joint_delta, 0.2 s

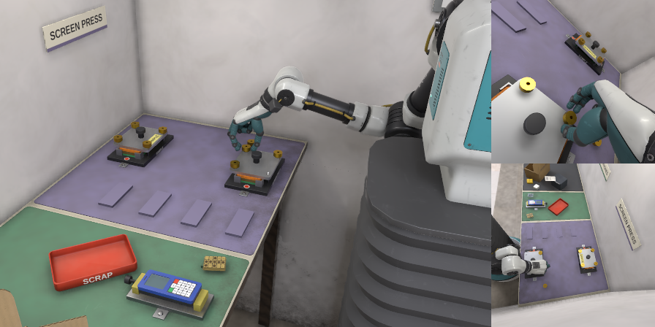R joints 5 31 102 29 -68 4, 474 -378 54, 0 0 -100, 100 4 0, 29, tips 15 25 124, 24 69 126, 6 69 125, -10 40 66, -21 39 59. Torso joints 406. Base. Camera 197 781 687, 20 -84 -50, -97 -25 4

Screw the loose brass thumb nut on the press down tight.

R500500500500500500490t499505500i500494500m500495500r500500500l500500500 B500500500
